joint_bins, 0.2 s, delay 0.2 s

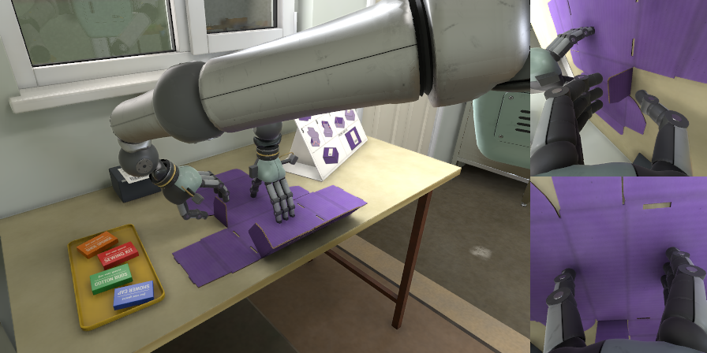R joints 83 -4 -126 53 -57 15 -15, 595 -13 17, 0 0 -100, -98 20 0, 126, tips 0 -76 145, 23 74 146, 0 74 147, -23 74 147. L joints 73 26 -94 42 -63 39 4, 637 157 82, -8 -66 -75, 22 72 -66, 48, tips 0 35 145, 23 -31 147, 0 -31 147, -23 -31 147. Torso joints 769. Base. Camera 35 621 544, 59 -66 -46, -75 -66 -2

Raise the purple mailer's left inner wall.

128 128 128 128 128 128 128 237 128 128 128 128 128 128 128 128 128 128 128 128 124 145 126 134 126 135 116 99 128 128 128 128 128 128 128 128 128 128 128 128 128 128 128 128
